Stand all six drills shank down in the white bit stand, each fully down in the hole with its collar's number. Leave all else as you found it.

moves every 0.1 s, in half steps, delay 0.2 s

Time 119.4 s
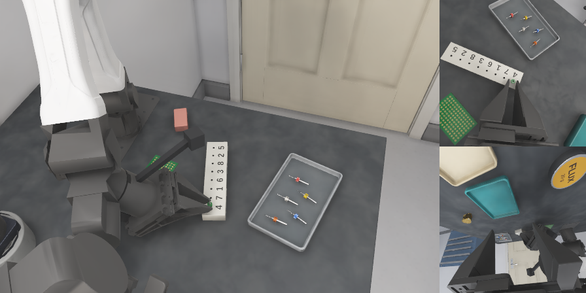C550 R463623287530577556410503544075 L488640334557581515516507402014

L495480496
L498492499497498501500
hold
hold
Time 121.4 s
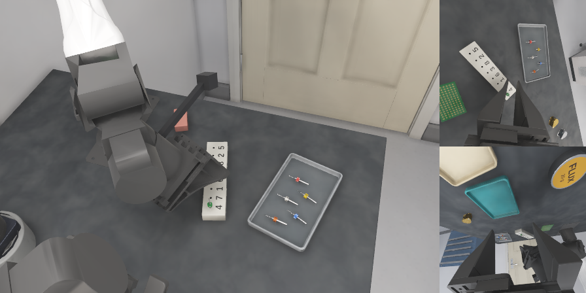C550 R463623287530577556410503544075 L496628342546589507563473427018

L536496508454446505500
L537498506455446506500
L537498506455448506500
L537498506454448505500
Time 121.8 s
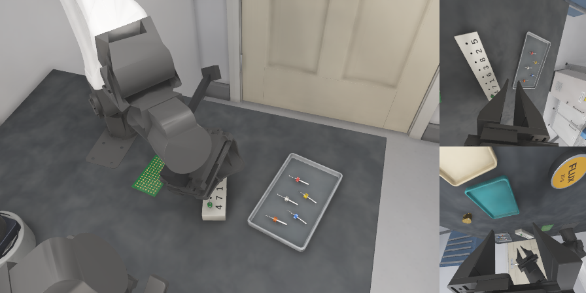C550 R463623287530577556410503544075 L502628344542591498583461460018

L537500506454446505500
L538502504455446506500
L538504504455446506500
L538506504455446506500
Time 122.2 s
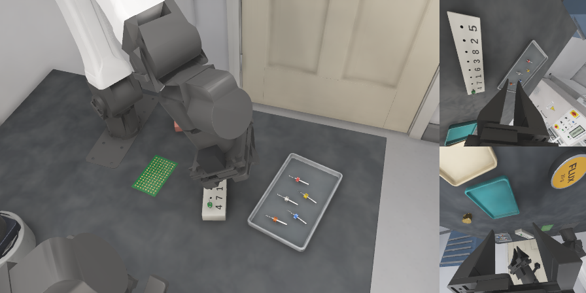C550 R463623287530577556410503544075 L508629346542590487591458498018

L538508504456446504500
L536512503455446506500
L535516505455446506500
L532520506456446508500
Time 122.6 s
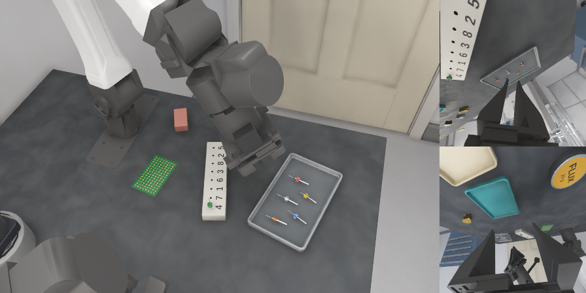C550 R463623287530577556410503544075 L514630347546586478586464538018

L531520505457448507500
L527520504459450507500
L525520503462452506500
L523522502464458505500
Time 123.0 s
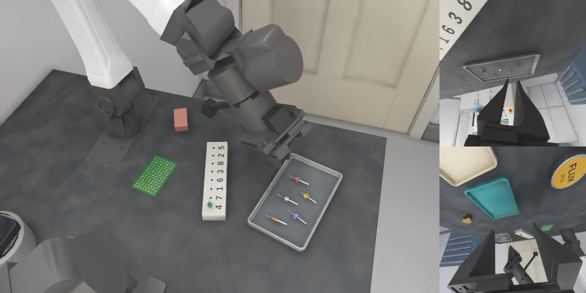C550 R463623287530577556410503544075 L519633347551581471570481569018

L523524502471464504500
L520530500479474503500
L518532500488484503500
L510526498
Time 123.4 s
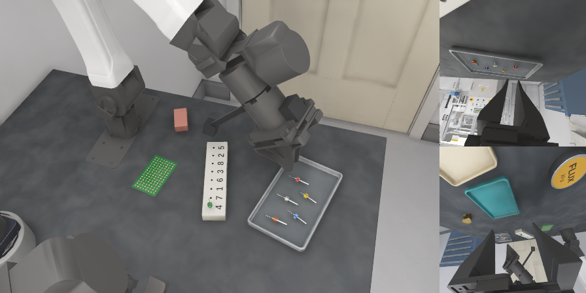C550 R463623287530577556410503544075 L523636348556577469552496585018

hold
L502508501
hold
L500508500
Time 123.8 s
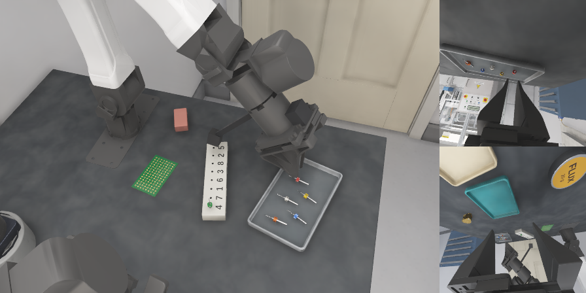C550 R463623287530577556410503544075 L525639347557576469550498587018

L504518497497498501500
L506530496496498503500
L506532496
L504526497
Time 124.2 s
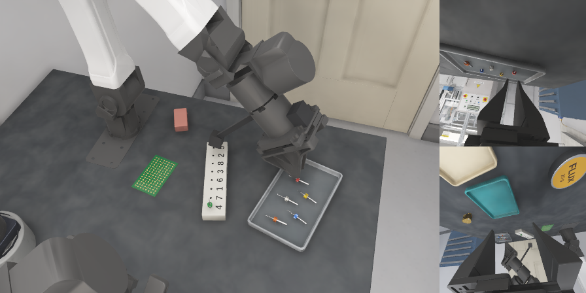C550 R463623287530577556410503544075 L525641347557576468549499587018

L503516499
hold
hold
hold
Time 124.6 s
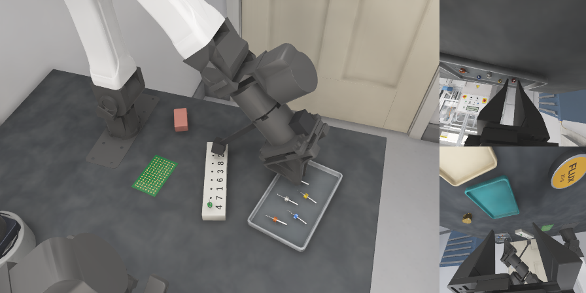C550 R463623287530577556410503544075 L526644347557576468550500587018

L497504501499500502482
hold
hold
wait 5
L497500501
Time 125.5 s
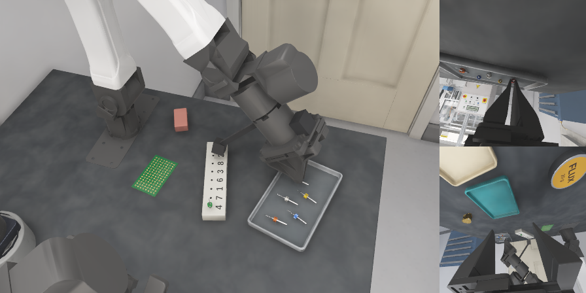C550 R463623287530577556410503544075 L526644347557576468550500587007

L489480499499494506500
L482456500499488513500
L476442500495476524500
L471442495491466533500
L465452495489458543500
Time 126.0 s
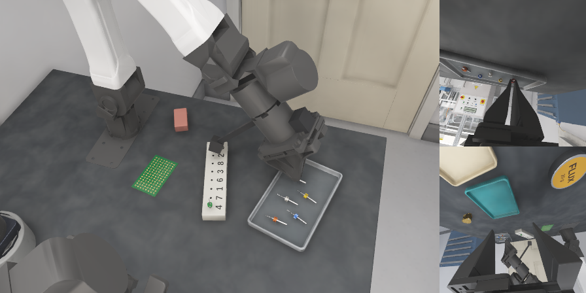C550 R463623287530577556410503544075 L524641347554579470546503589007

L459460494488452550500
L455466492487452551500
L452472493489450552500
L452474495489450552500
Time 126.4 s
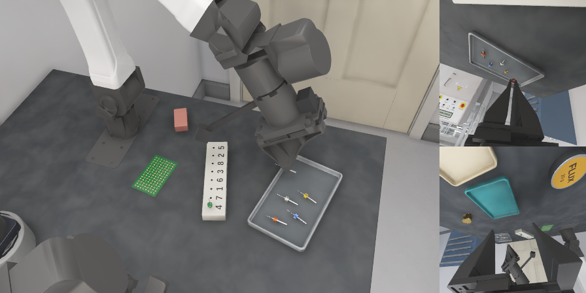C550 R463623287530577556410503544075 L518633346539589476520518596007

L451476497489450552500
L449480496487450551500
L447484495487450551500
L445488494489450552500
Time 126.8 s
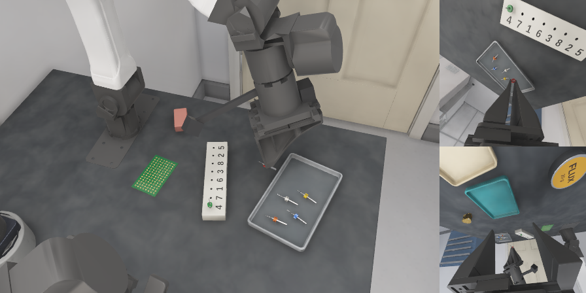C550 R463623287530577556410503544075 L509629345518596477485526595007

L446490493489452552500
L446494493487452551500
L451498492489454548500
L452506495490458544500
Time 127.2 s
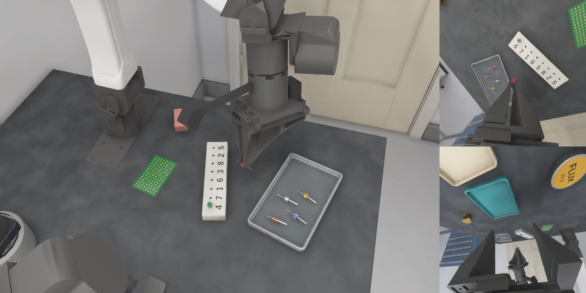C550 R463623287530577556410503544075 L500627344495596472451523584007

L454514494493466539500
L462524496494476528500
L469532496496484518500
L477532498499492513500
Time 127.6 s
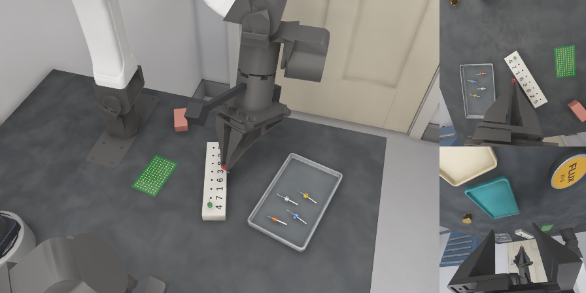C550 R463623287530577556410503544075 L492628342481591463429513569007

L486526498501498512500
L492516498
hold
hold
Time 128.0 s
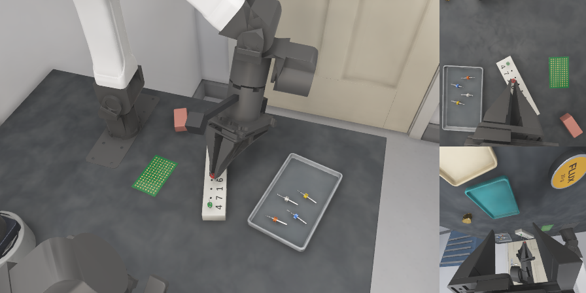C550 R463623287530577556410503544075 L488633342475589462425508566007

hold
L495508496500500504500
L492514494501502507500
L492516494502502510500
L493514497502500510500
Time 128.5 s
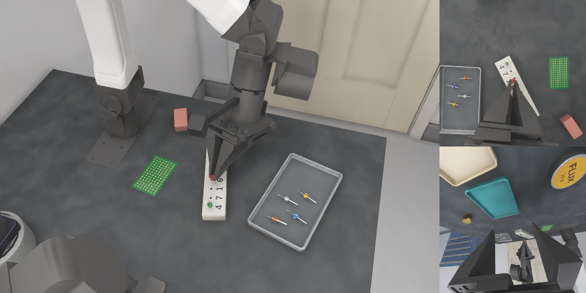C550 R463623287530577556410503544075 L488634342474589462425506566007

L495514497501500507500
L496512498501500507500
L495510497
L493510497502502505500
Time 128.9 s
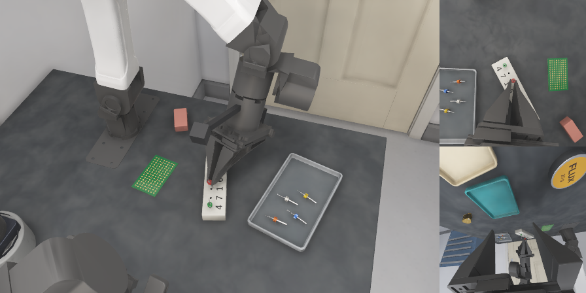C550 R463623287530577556410503544075 L487636341469588463425502567007

hold
hold
L498508499491500509500
L501510503482500516500
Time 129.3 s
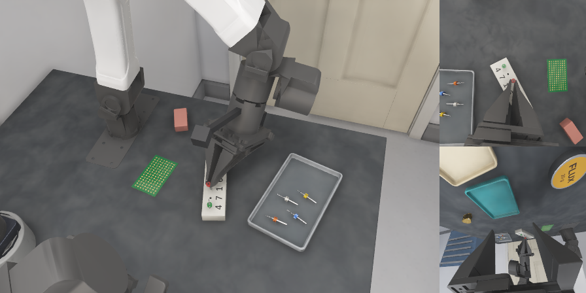C550 R463623287530577556410503544075 L486636341467587464426500567007

L501512503475500521500
L500514504475500519500
L500518504483502512500
L500520504493502506500
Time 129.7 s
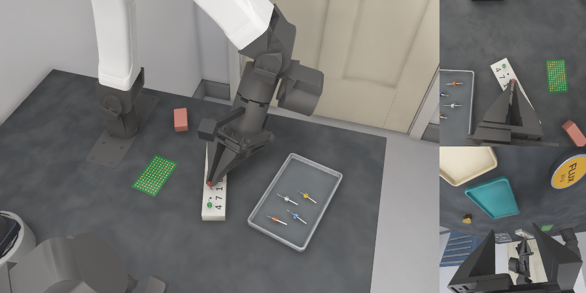C550 R463623287530577556410503544075 L487636341461580454425502566007

L500518504
L500516504
L499514502
hold
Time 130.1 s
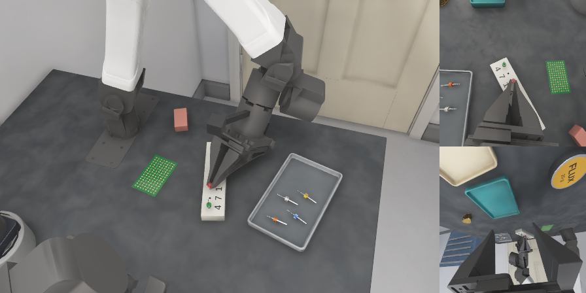C550 R463623287530577556410503544075 L487638342458575449425503566007

hold
L500514504502502501510
L500514504502502501507
hold
hold
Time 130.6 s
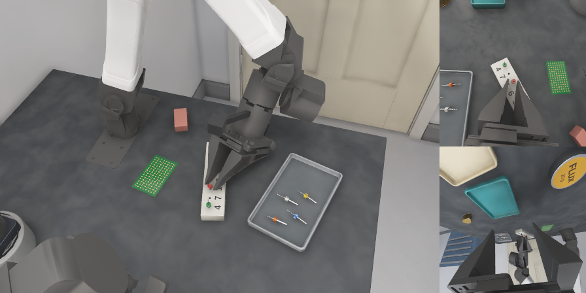C550 R463623287530577556410503544075 L487638342457574448425502566014

L505502509
L511482514
L518462517502508490500
L525450512503516479500
L533452504503526466500
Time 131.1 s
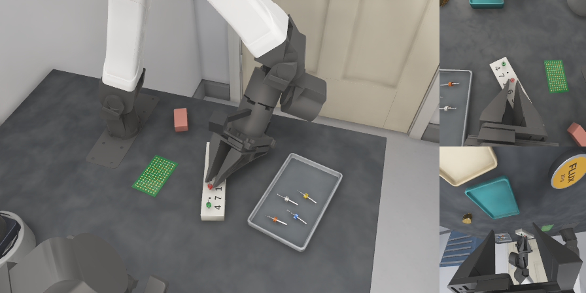C550 R463623287530577556410503544075 L488636343457575450426502567014

L538464498501536454500
L540476490501542450504
L542484486503546446500
L546490482501548445500
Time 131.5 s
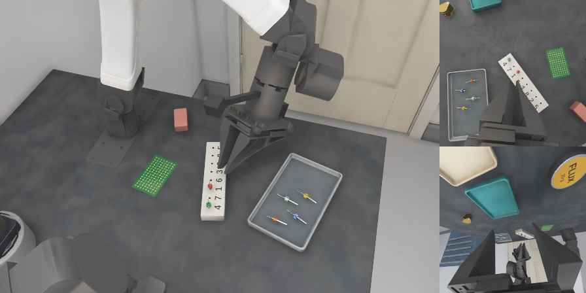C550 R463623287530577556410503544075 L494629343467585458442516580018

L547494480502548444500
L545496479502548444500
L545500479502548444500
L545502479502548444500
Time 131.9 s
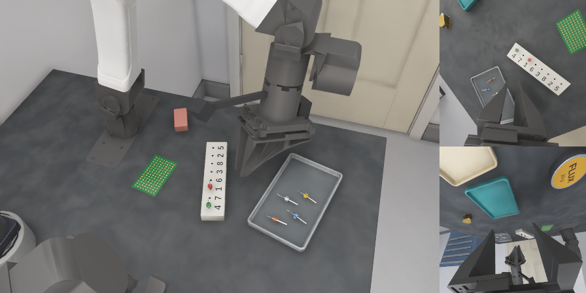C550 R463623287530577556410503544075 L501629341485593467473528592018

L544502476502548444500
L541504477500548443500
L539510478502548444500
L538514480502546444500
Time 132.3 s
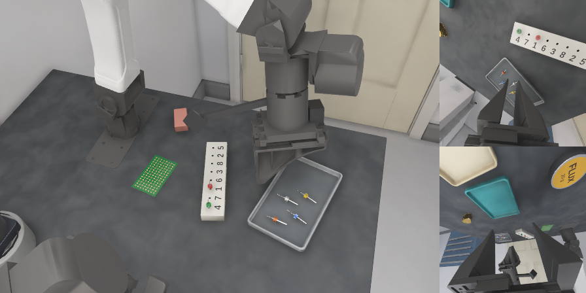C550 R463623287530577556410503544075 L510630337511595470514529595018

L535516481502546444500
L533518480502546444500
L531518481503546446500
L528520482502542453500
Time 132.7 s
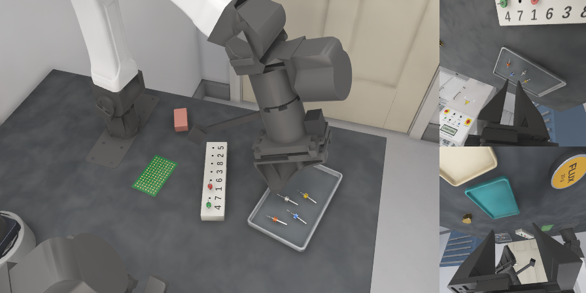C550 R463623287530577556410503544075 L515632334530589466543519588018

L525522485502536459500
L522526486502528468500
L519530487501518478500
L514526489501510487500
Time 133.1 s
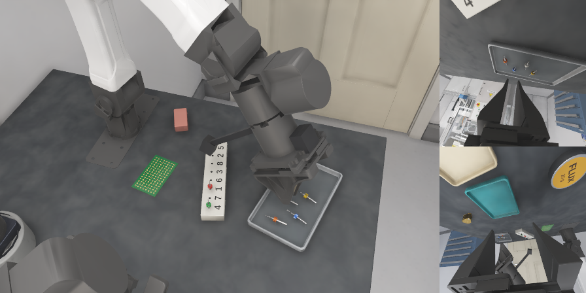C550 R463623287530577556410503544075 L520636331543581460565503576018

L509520495501504494500
hold
hold
L498506499
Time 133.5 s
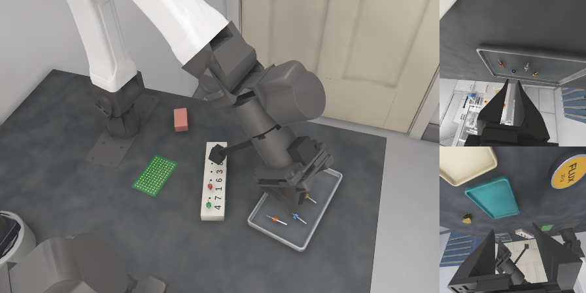C550 R463623287530577556410503544075 L522639330546578458568499574018

L499514497
L503526495502502501500
L503532493
L503530495502502501500
L500522496
